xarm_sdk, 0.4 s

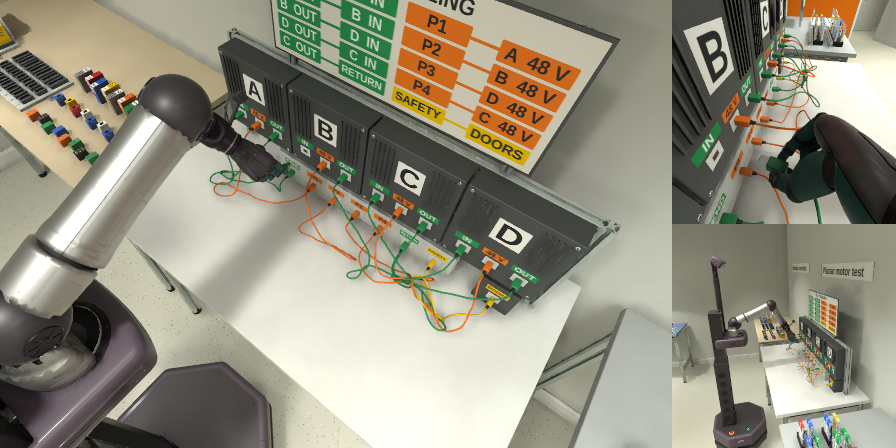R 645 85 974, 55 -11 -82, -17 -98 2, 5, tips 17 34 124, 15 61 125, 7 45 63, -10 43 56, -22 41 51. Base. Camera 150 -438 1760, 47 32 -83, 60 -80 3
arm.set_servo_cartesian([645.1, 85.0, 974.4, 178.7, -34.5, -9.1])
arm.set_gripper_position(40)
arm.move_thumb(16.9, 33.6, 124.2)
arm.move_index(15.4, 61.1, 125.4)
arm.move_middle(6.8, 45.2, 62.6)
arm.move_ring(-10.0, 42.7, 56.1)
arm.move_little(-21.6, 41.5, 51.1)
base.move(0.0, 0.0, 0.0)

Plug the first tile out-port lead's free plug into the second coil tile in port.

arm.set_servo_cartesian([688.2, 81.2, 973.3, 178.6, -34.4, -1.8])
arm.set_gripper_position(0)
arm.move_thumb(16.9, 40.9, 122.1)
arm.move_index(16.5, 52.7, 123.1)
arm.move_middle(6.8, 45.2, 62.7)
arm.move_ring(-10.1, 42.9, 56.0)
arm.move_little(-21.0, 40.7, 51.7)
base.move(0.0, -0.1, 0.0)
